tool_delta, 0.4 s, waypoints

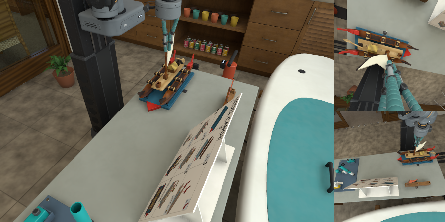R 10 447 892, -1 100 0, 53 1 -85, 6. Base. Camera 685, 2 68 73, 100 -2 0

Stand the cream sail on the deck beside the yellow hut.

R500500505500500500494 B500500500
